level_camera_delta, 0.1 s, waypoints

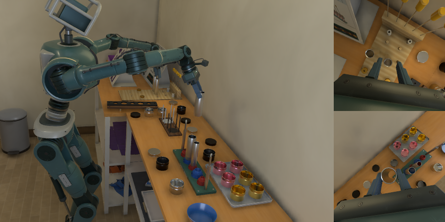R 204 505 1329, 49 86 -13, -24 -1 -97, 39. L -2 674 2082, 21 97 14, 51 1 -86, 40. Base. Camera 830, 4 41 91, 100 -9 0

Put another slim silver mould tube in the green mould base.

R500499500500501500462 L499501500500501499500 B500500500
